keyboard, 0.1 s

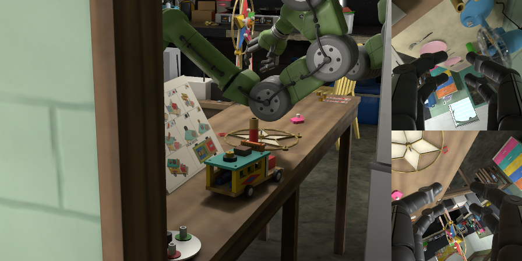R 204 371 2163, -41 71 58, -89 -45 -8, 38, tips 18 -28 147, 18 27 146, -18 27 146, -18 -27 146. L -225 354 1640, -65 71 28, -68 -38 -62, 25, tips 18 20 147, 18 -21 147, -18 -20 146, -18 20 147. Base. Camera 677, 0 27 96, 100 1 0

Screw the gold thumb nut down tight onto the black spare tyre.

esc
